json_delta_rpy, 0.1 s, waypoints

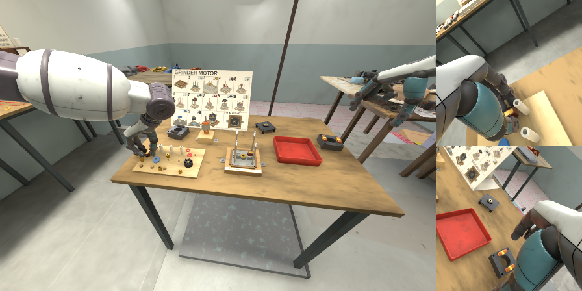R 725 -450 220, 0 1 -100, 87 49 0, 63, tips 21 1 153, 21 114 155, 9 55 93. L 699 331 33, 1 0 -100, 1 -100 0, 18, tips 22 -39 153, 34 -77 155, 9 -78 154. Base. Head 4 38. Camera 265 6 419, 79 6 -61, 7 -100 0

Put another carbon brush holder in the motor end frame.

{"right": {"position": {"x": -0.3, "y": -0.2, "z": -0.6}, "thumb": {"thumb_x": 0.1, "thumb_y": 0.3, "thumb_z": 0.0}, "index": {"index_x": 0.0, "index_y": -0.1, "index_z": 0.0}, "middle": {"middle_x": 0.0, "middle_y": -0.4, "middle_z": -0.6}}, "left": {"position": {"x": 0.9, "y": 0.6, "z": -1.0}, "grip": 0.12, "thumb": {"thumb_x": 0.0, "thumb_y": -3.5, "thumb_z": 0.0}, "index": {"index_x": 0.0, "index_y": 3.5, "index_z": 0.0}, "middle": {"middle_x": 0.0, "middle_y": 3.0, "middle_z": 0.0}}, "base": {"forward": -0.1, "left": 0.0, "turn_left": 0.0}, "head": {"pan": -0.4, "tilt": 0.1}}
